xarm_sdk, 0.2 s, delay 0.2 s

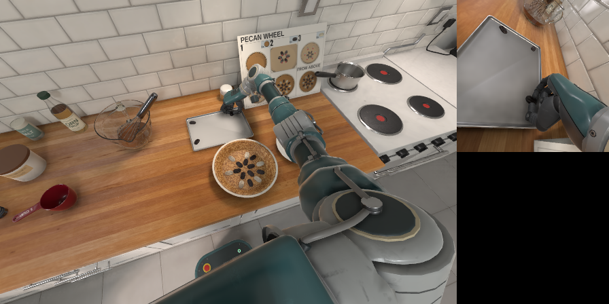R 654 -292 0, 1 0 -100, 44 90 0, 4, tips 18 33 106, 18 60 107, 7 43 67, -10 40 60, -21 40 54. Base. Head -24 58. Camera 116 -32 617, 48 -22 -85, -41 -91 0
arm.set_servo_cartesian([653.9, -291.7, -0.3, 179.9, 0.3, 154.2])
arm.set_gripper_position(32)
arm.move_thumb(17.6, 33.1, 105.8)
arm.move_index(18.1, 60.1, 107.3)
arm.move_middle(6.7, 43.4, 66.9)
arm.move_ring(-9.8, 40.1, 59.7)
arm.move_little(-21.3, 39.9, 53.9)
base.move(0.0, 0.0, 0.0)
head.move(-24.4, 58.2)

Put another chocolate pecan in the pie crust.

arm.set_servo_cartesian([644.2, -288.9, 45.2, 180.0, 0.6, 155.2])
arm.set_gripper_position(0)
arm.move_thumb(17.6, 36.2, 104.8)
arm.move_index(19.1, 55.0, 105.7)
arm.move_middle(6.8, 44.4, 64.9)
arm.move_ring(-9.8, 41.1, 57.7)
arm.move_little(-21.3, 40.9, 52.9)
base.move(0.1, 0.1, 0.0)
